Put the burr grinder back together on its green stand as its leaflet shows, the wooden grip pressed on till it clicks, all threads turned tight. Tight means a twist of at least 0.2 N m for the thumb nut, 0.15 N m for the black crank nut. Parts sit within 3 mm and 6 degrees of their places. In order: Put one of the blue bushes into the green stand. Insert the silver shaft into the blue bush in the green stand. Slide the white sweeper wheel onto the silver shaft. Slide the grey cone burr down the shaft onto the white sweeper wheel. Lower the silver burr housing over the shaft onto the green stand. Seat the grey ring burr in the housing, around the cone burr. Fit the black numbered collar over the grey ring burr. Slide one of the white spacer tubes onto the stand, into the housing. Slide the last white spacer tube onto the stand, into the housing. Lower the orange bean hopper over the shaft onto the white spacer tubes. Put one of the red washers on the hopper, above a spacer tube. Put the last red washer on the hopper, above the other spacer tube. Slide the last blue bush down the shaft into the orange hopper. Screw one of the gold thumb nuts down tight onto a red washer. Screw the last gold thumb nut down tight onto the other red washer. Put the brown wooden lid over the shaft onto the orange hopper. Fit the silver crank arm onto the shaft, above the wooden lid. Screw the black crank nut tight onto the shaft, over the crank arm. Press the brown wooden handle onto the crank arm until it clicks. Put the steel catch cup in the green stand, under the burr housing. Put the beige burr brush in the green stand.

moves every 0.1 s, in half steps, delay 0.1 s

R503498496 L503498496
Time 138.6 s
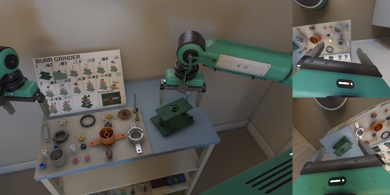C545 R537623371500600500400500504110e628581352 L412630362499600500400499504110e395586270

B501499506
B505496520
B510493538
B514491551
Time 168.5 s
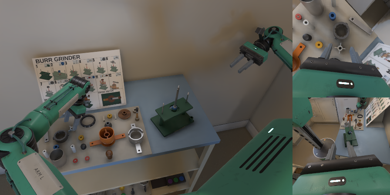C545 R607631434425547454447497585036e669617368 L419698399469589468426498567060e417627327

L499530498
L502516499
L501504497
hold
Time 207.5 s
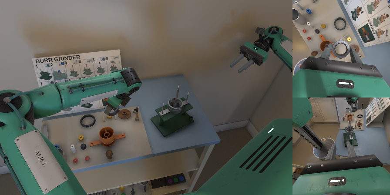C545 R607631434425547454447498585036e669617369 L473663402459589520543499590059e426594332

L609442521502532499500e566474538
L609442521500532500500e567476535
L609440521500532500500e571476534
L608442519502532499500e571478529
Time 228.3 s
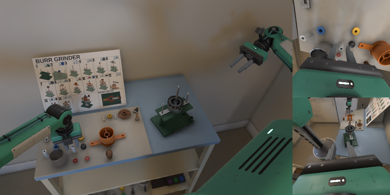C545 R607631434425547454447498585036e669617369 L430697370500600501593500537032e395616286

L501504497
hold
L501498497500500500469
hold
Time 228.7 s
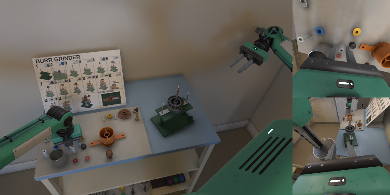C545 R607631434425547454447497585036e669617369 L430698370500600501593500537032e395617287

hold
hold
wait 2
L499478498
L503458501
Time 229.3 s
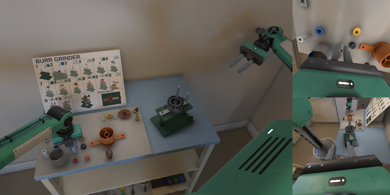C545 R607631434425547454447498585036e669617369 L430698370500600501593500537015e395617287

L522444507
L543442514e511474530
L570440527e522466556
L590444535
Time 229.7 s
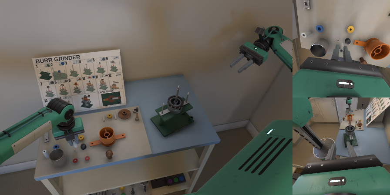C545 R607631434425547454447497585036e669617369 L434688372500600502593499537015e396613288

L600448539
L600448539
L601446541e548468581
L601446541e554466580
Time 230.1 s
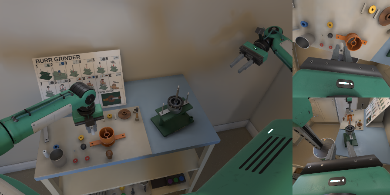C545 R607631434425547454447498585036e669617369 L455676381500600501593500537015e402607304

L601448541e560468579
L600450539e566470577
L599448540e571470574
L599446540e576474571
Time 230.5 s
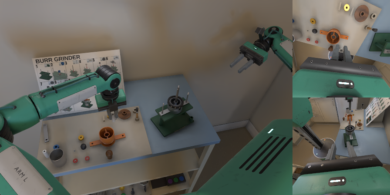C545 R607631434425547454447498585036e669617369 L477665390500600501593500537015e415599321

L600446539e578476566
L599448540e583476561
L599448540e591476559
L599448540e594478553
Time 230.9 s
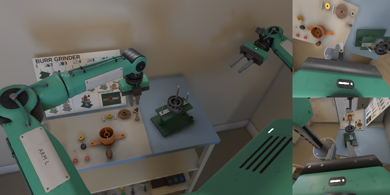C545 R607631434425547454447497585036e669617369 L499653400500600501593499537015e432593336

L599446540e599478549
L600446539e603482544
L598448538e608486540
L598448538e614488534
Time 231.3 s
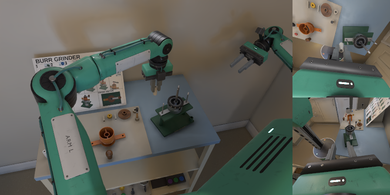C545 R607631434425547454447497585036e669617369 L521642410500600501593500537015e453588346

L599454540e620492529
L601466541e627502525
L601494541e633520524
L593530538e624538518
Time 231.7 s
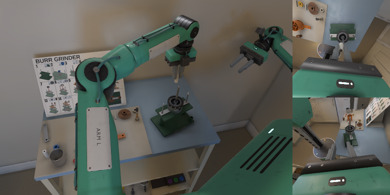C545 R607631434425547454447497585036e669617369 L544633420500600500593500537015e478585353

L565570526e582550517
L534594514e542556517
L510584506
L500558500
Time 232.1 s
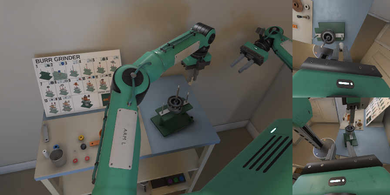C545 R607631434425547454447497585036e669617369 L559646427500600500593500537015e496594357

L498528496
hold
L498498496
hold
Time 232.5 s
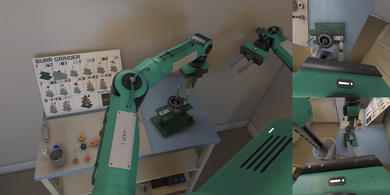C545 R607631434425547454447497585036e669617368 L560654427501600501593499537015e495598358

hold
hold
L496498496
hold
L496498496
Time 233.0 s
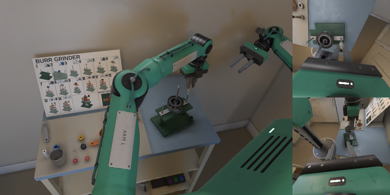C545 R607631434425547454447497585036e669617369 L559654427500600501593499537015e495598358

hold
hold
hold
L498500496
L500504496
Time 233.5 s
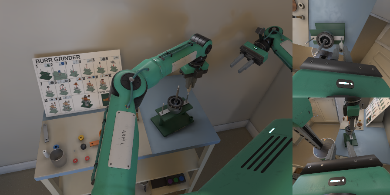C545 R607631434425547454447497585036e669617369 L559654427501600501593499537015e494598358

L500506496
L500508496
L498508496
L499508498
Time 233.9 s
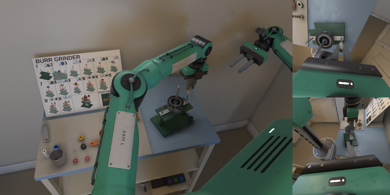C545 R607631434425547454447497585036e669617369 L560656426500600501593499537015e494599358

L498508496
L498510496
L498506496
L498502496
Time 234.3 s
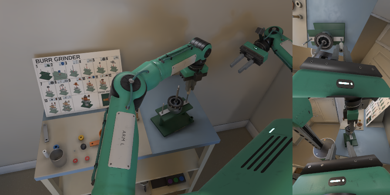C545 R607631434425547454447497585036e669617369 L560658427501600501593499537015e494601358

hold
hold
L498520496
L496544497e507524505
L496556497e507528505
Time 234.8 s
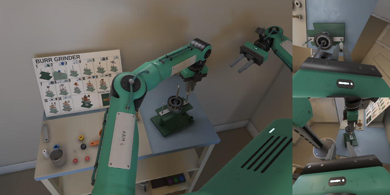C545 R607631434425547454447497585036e669617369 L560660427501600501593499537015e494602359

L498552496
L498538496
L498522496
L498508496
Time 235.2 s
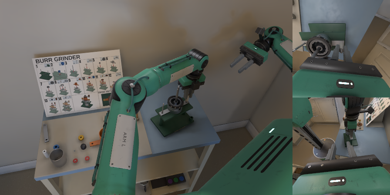C545 R607631434425547454447498585036e669617369 L560671427500600501593499537015e494607360

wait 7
L498496496500500500511
hold
hold
hold
hold
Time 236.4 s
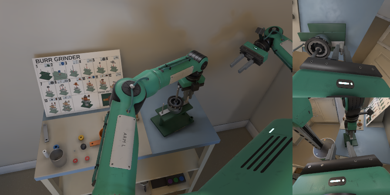C545 R607631434425547454447497585036e669617369 L560673427500600501593499537015e494608360

hold
hold
hold
L498486496
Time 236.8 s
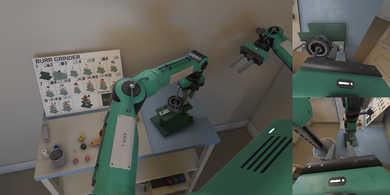C545 R607631434425547454447497585036e669617369 L560672427500600501593499537026e494608360

L498466496
L498450496
L498442496
L496428497e512466492
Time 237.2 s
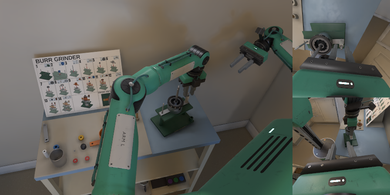C545 R607631434425547454447497585036e669617369 L560665426500600501593499537026e494605359

L493408495e513454491
L476396488e492450488
L450400476e458450488
L423424467500500500506e423456485
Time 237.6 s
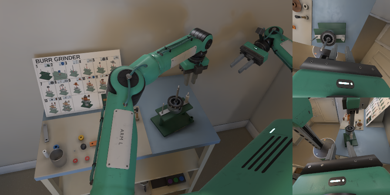C545 R607631434425547454447497585036e669617369 L556645425500600501593499537026e493594357

L397460460e394470482
L384496453e380490480
L384522453e380506476
L387534454e389510471
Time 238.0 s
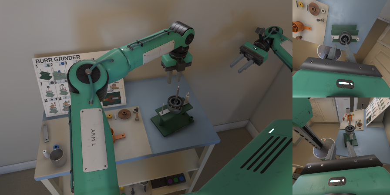C545 R607631434425547454447498585036e669617369 L535638416501600502593499537032e470587352

L387538454e393518467
L387536454e397522460
L384538453e401524456
L387538454e408524450
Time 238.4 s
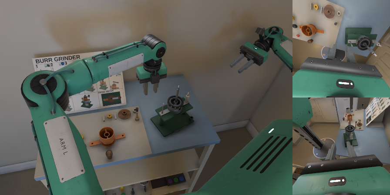C545 R607631434425547454447497585036e669617369 L510647406500600502593499537032e445589343

L388538456e412526446
L388538456e416526440
L388536456e420528435
L387536454e425530432
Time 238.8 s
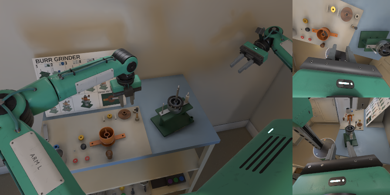C545 R607631434425547454447497585036e669617369 L486655396500600502593499537032e424594330

L387536454e433528431
L390536455e439530428
L388536456e444532425
L390538455e450530424
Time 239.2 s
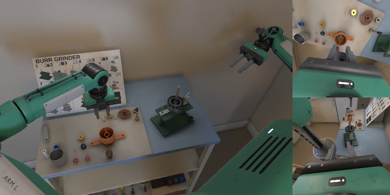C545 R607631434425547454447498585036e669617369 L462664386500600502593499537032e408600312

L388538456e453532421
L388536456e462528425
L391536457
L391534457
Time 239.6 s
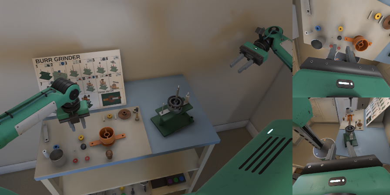C545 R607631434425547454447497585036e669617369 L437672377500600501593499537032e398607294

L390536455
L390538455
L394538459e488518446
L411538466e492514457
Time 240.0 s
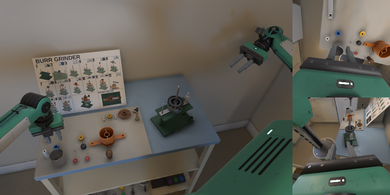C545 R607631434425547454447497585036e669617369 L413681367500600501593500537032e393614277

L444536477e496512479
L473528487e499506494
L490512494
hold
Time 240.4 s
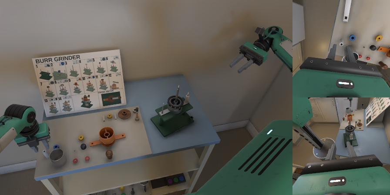C545 R607631434425547454447498585036e668617369 L402688362500600501593500537032e392616270

hold
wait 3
L504498500
L505498502
hold
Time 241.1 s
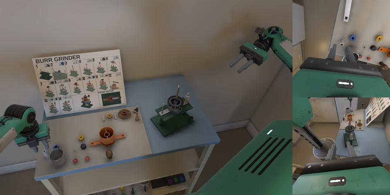C545 R607631434425547454447498585036e668617369 L402688362500600501593500537032e392616270

hold
hold
L501522497e501494511
L499546498e502496517
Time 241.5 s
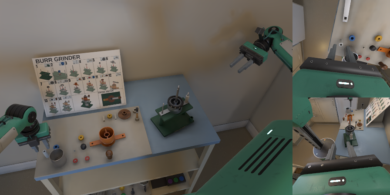C545 R607631434425547454447498585036e668617369 L402689363500600501593500537032e392616271

L499548498
L499536498
L501518497
hold
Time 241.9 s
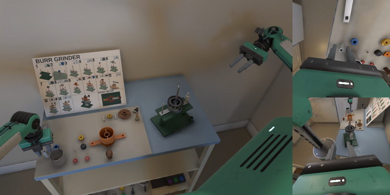C545 R607631434425547454447498585036e669616369 L402698363500600501593500537032e392617273

hold
L501496497500500500468
hold
hold
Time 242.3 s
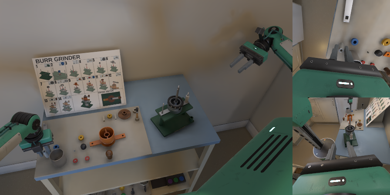C545 R607631434425547454447497585036e669616369 L402698362500600501593500537015e392617273

hold
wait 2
L501478497
L502456499
L507434501
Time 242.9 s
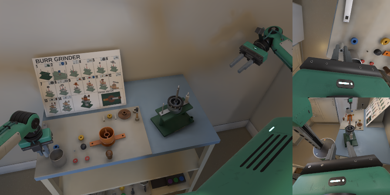C545 R607631434425547454447498585036e669616369 L402695362500600501593500537015e392617272

L517420503
L547418512
L577426524e508476543
L599448533e513472561
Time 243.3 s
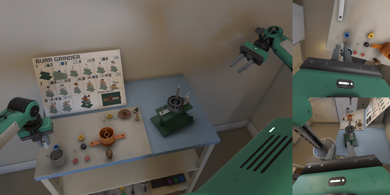C545 R607631434425547454447497585036e669616369 L409679365500600501593500537015e392614272

L610466536e516470568
L614476534
L615476536
L614478534
